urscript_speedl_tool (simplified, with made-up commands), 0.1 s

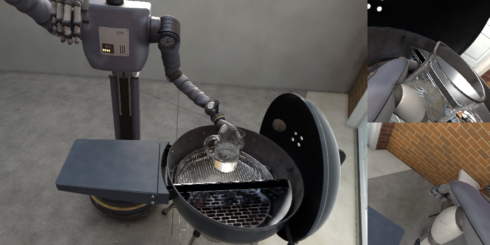R -263 236 695, 0 100 0, 4 0 -100, 96, tips 15 -12 123, 21 106 124, 4 106 125, -13 107 122, -28 104 102. L 279 747 852, -16 38 -91, -99 0 17, 96, tips 6 10 122, 20 -105 124, 2 -106 125, -14 -109 121, -28 -105 102. Camera 1554, 6 60 80, 100 -9 0

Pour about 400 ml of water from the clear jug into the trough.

right: speedl(in_tool([0.000, 0.000, 0.000, 0.00, 0.00, 0.00]), a=5)
right: rq_move(0)
right: set_thumb([0.000, 0.000, 0.000])
right: set_index([0.000, 0.000, 0.000])
right: set_middle([0.000, 0.000, 0.000])
right: set_ring([0.000, 0.000, 0.000])
right: set_little([0.000, 0.000, 0.000])
left: speedl(in_tool([-0.004, 0.001, 0.000, 0.00, 0.00, 0.00]), a=5)
left: rq_move(26)
left: set_thumb([0.000, 0.000, 0.000])
left: set_index([0.000, 0.000, 0.000])
left: set_middle([0.000, 0.000, 0.000])
left: set_ring([0.000, 0.000, 0.000])
left: set_little([0.000, 0.000, 0.000])
